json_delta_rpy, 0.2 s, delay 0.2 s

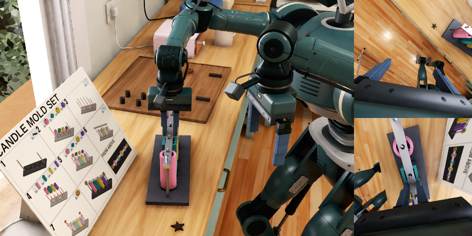R 497 14 129, 1 0 -100, 96 -29 1, 17. L 380 336 284, 0 0 -100, 0 -100 0, 110. Base. Camera 733 1017 786, -21 -83 -51, -97 24 0

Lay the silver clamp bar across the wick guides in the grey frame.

{"right": {"position": {"x": 0.0, "y": -0.2, "z": 0.4}, "grip": 0.27}}
